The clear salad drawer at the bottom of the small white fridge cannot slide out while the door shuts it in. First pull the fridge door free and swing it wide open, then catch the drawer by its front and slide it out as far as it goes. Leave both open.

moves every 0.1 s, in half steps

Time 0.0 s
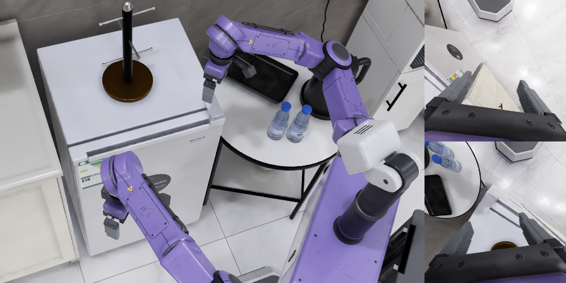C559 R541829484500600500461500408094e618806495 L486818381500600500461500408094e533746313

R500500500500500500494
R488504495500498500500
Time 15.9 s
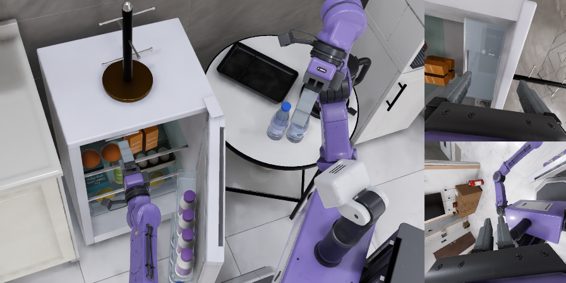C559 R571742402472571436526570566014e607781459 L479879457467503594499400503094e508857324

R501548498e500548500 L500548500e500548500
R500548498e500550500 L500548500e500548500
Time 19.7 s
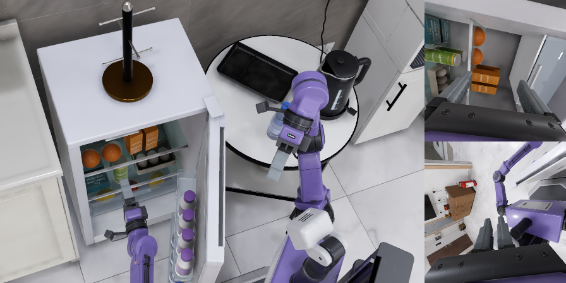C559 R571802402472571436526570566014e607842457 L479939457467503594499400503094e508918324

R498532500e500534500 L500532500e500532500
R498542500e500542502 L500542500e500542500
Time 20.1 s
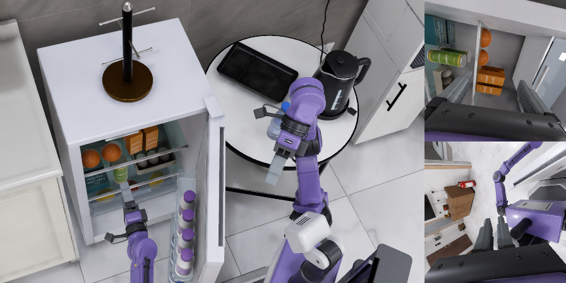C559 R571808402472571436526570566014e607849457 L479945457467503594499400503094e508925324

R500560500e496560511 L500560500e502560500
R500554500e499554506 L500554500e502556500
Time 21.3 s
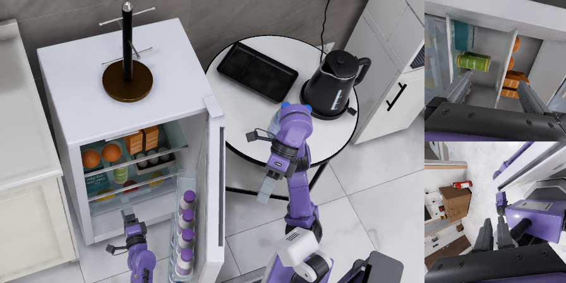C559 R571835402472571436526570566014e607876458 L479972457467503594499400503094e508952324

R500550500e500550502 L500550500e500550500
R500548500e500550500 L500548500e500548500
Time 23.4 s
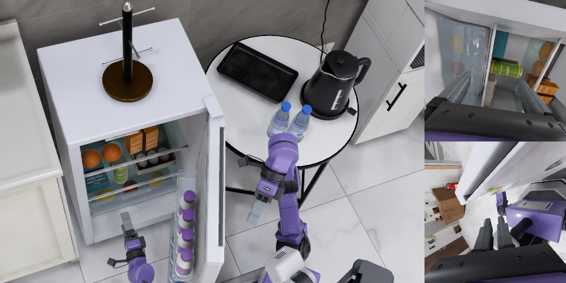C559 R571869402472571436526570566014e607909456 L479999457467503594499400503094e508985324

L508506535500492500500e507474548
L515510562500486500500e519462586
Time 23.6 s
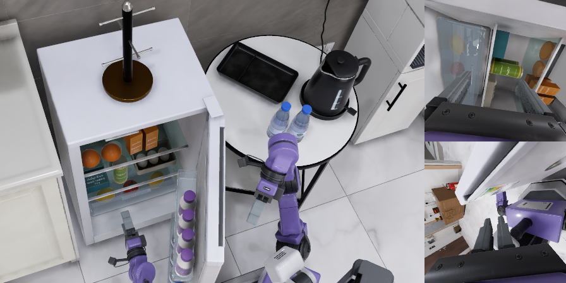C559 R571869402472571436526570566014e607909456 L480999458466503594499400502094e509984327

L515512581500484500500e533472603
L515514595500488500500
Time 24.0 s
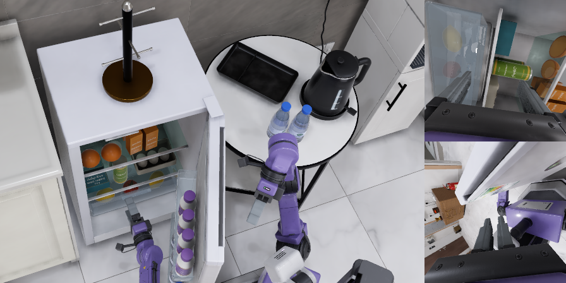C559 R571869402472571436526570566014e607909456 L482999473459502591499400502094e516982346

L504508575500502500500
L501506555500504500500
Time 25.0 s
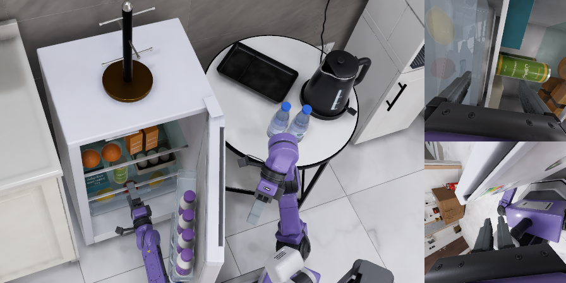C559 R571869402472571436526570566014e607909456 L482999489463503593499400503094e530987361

hold
Le501508498
hold
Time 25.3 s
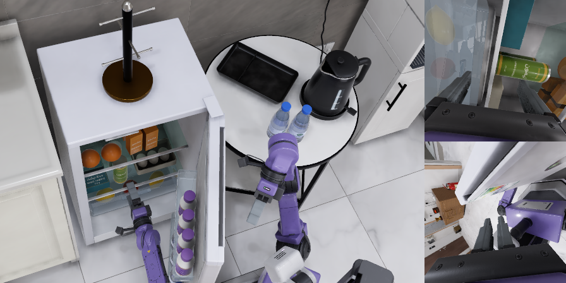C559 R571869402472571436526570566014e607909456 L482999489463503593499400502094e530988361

L500500500e503520497
L500500500e503518497
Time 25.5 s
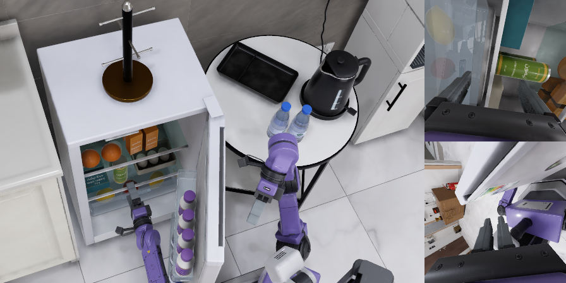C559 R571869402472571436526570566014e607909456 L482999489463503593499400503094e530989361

hold
R500500500
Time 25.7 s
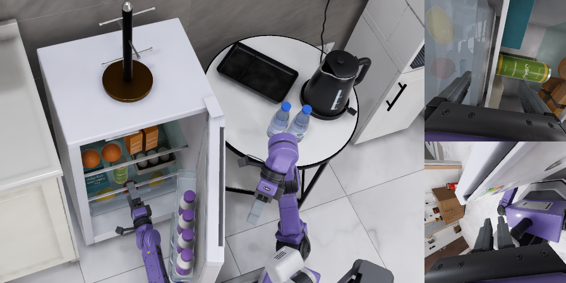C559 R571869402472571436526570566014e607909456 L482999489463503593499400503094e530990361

hold
hold
L500500502
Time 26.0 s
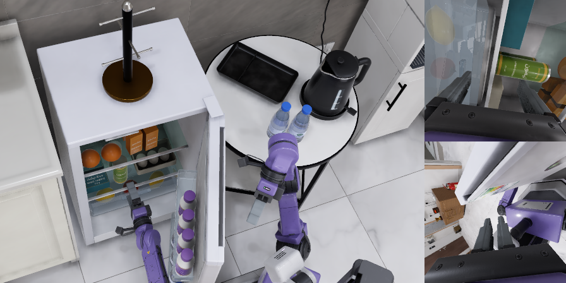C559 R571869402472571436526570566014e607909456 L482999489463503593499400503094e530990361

L499502502
L499502504
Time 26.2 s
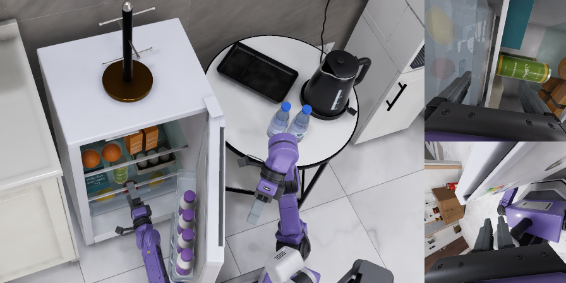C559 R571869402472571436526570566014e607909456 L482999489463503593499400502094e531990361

L499504504
L501506504
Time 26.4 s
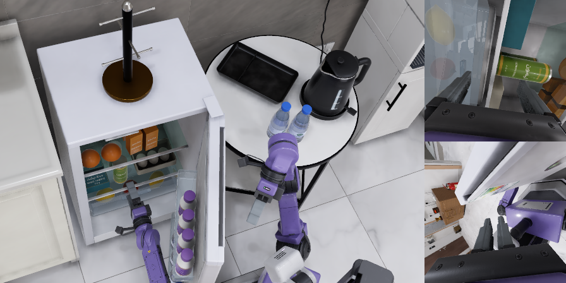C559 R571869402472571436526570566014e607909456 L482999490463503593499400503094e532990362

L500506502
L500506500
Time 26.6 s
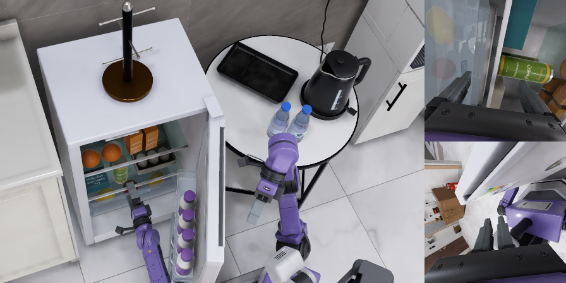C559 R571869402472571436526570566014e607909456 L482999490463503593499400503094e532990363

L502506500
L502506500
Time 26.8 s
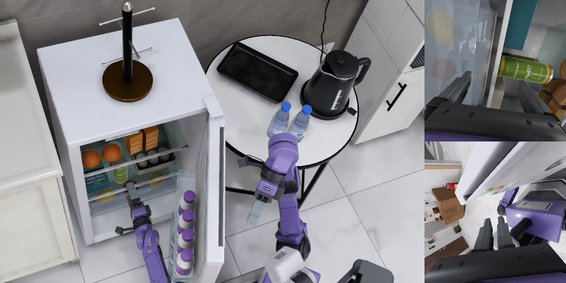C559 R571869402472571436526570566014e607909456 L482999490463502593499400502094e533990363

L502508500
hold
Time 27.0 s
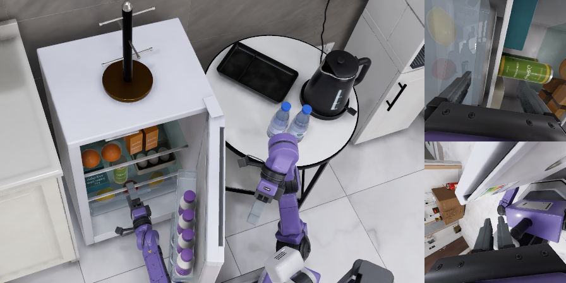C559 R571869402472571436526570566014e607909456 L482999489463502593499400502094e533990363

hold
hold
L502510501
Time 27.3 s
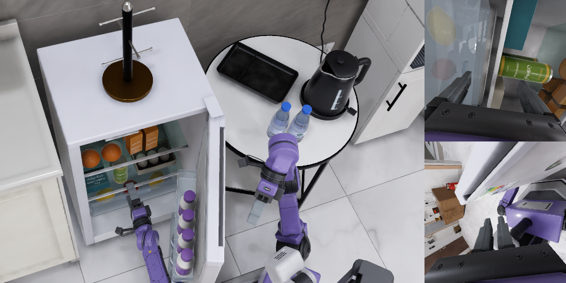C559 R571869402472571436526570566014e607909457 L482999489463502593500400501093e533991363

L502514500496500499500
L502516500
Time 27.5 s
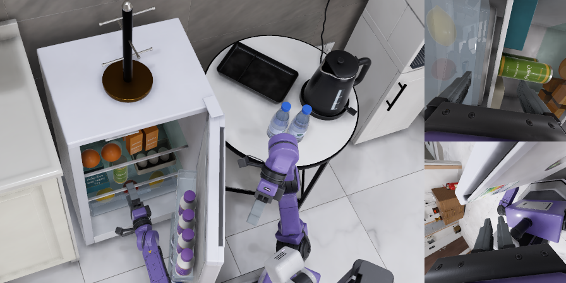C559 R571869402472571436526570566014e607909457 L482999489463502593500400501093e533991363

L502520500
L502522500495500497500
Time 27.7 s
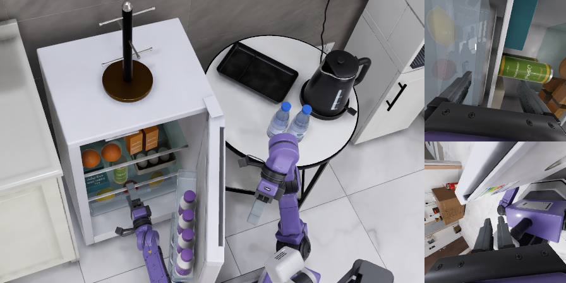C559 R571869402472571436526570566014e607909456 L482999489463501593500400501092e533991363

hold
L500502502498500500500
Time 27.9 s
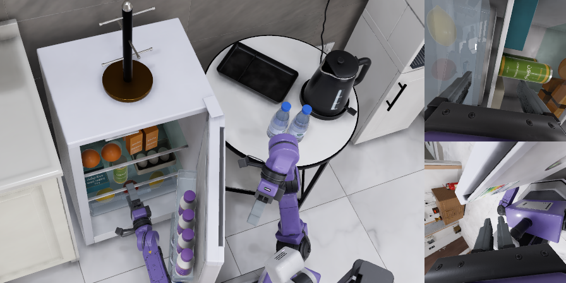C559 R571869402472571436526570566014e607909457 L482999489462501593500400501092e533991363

L500502502
hold
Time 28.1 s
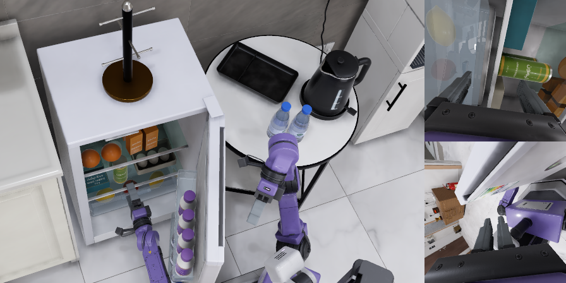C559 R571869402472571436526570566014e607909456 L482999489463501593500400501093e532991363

hold
hold
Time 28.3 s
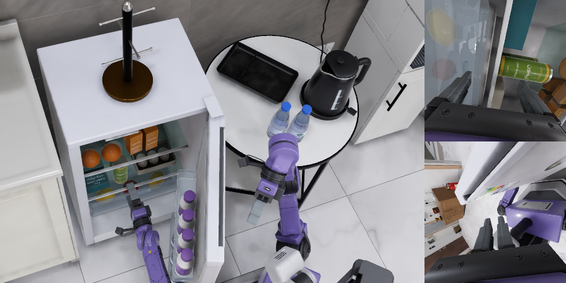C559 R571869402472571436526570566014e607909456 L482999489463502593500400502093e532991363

L500508500498500499500
L500512500
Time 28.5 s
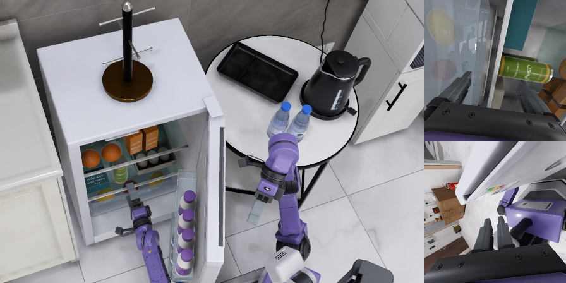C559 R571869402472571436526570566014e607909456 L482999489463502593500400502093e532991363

L500516498495500497500
L500518498493500498500
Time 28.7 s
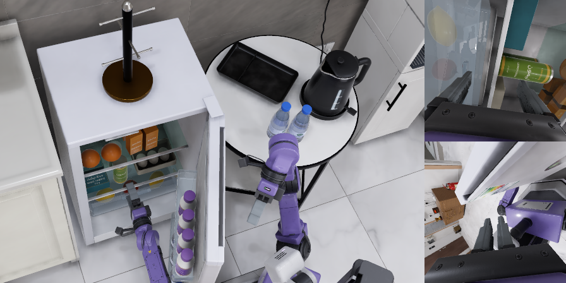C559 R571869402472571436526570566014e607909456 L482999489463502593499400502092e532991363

L500520498
L500522498493500498500
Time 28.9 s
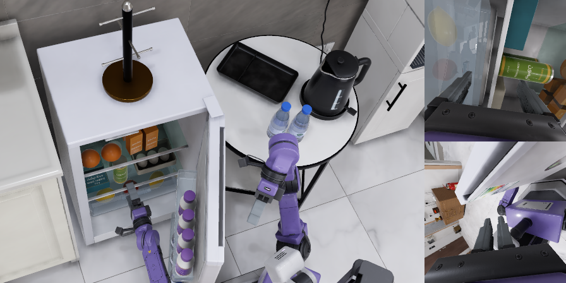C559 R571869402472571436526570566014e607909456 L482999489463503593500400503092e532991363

L499522496
hold
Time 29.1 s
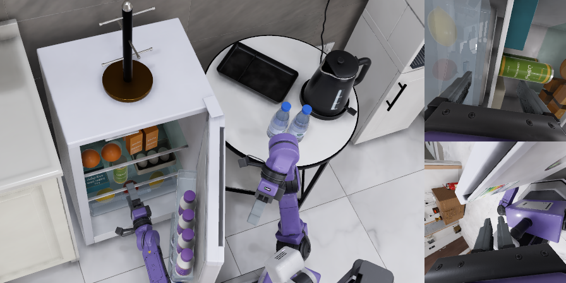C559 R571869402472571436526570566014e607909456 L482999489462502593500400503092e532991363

L499522496
L499522496
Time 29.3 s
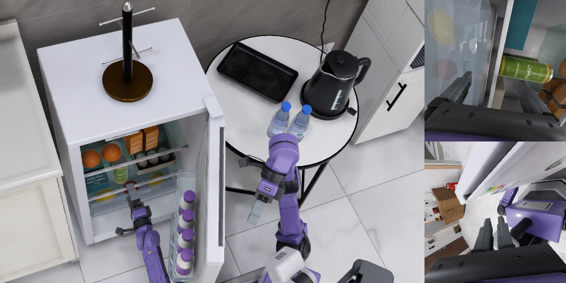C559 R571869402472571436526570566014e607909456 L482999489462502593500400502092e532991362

L501522494491500496500
L502522491
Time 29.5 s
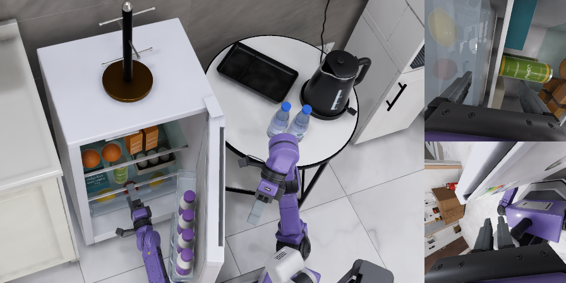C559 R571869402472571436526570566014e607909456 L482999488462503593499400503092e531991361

L502522489
L503522487
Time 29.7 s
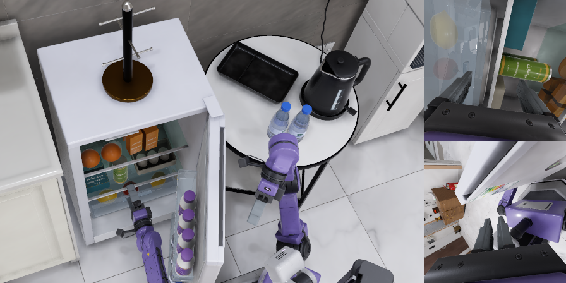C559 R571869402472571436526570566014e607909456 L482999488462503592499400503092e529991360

L504522483
L505522478
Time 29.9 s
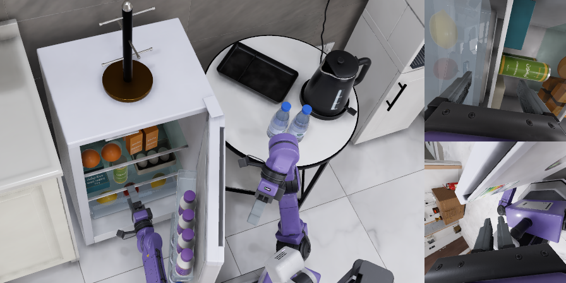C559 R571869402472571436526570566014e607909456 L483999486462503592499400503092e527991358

L507522476
L508522475e472496468
